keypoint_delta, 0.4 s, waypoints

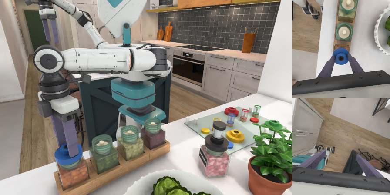R -567 91 1109, 0 100 0, -69 0 72, 128. L -233 336 421, 0 100 0, 77 0 -63, 54. Base. Camera 500, 0 39 92, 100 0 0

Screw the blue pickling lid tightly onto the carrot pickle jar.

L500500500516500559484500441 B500500500
